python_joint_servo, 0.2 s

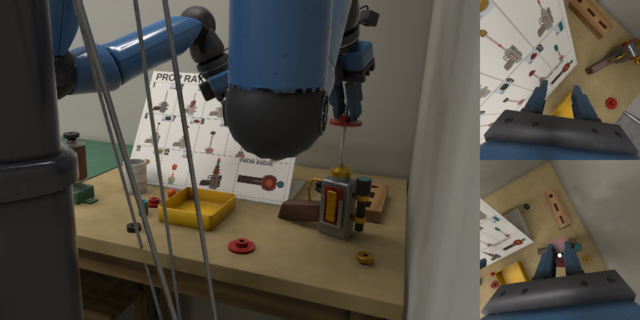R joints -29 -7 131 -8 -98 -165, 418 -65 237, 44 8 -89, 18 -98 0, 20. L joints 4 -19 130 13 -90 148, 386 186 173, 35 -20 -91, -50 -86 0, 48. Torso joints 841. Base. Camera -232 -508 356, 64 72 -27, 75 -66 2
right.servo_j([-0.507, -0.131, 2.292, -0.146, -1.713, -2.871])
right.gripper.move(0.020)
left.servo_j([0.069, -0.329, 2.261, 0.230, -1.577, 2.586])
left.gripper.move(0.048)
torso.move(0.841)
base.move(0.000, 0.000, 0.000)

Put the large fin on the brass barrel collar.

right.servo_j([-0.507, -0.161, 2.239, -0.145, -1.630, -2.859])
right.gripper.move(0.000)
left.servo_j([0.070, -0.328, 2.260, 0.230, -1.577, 2.586])
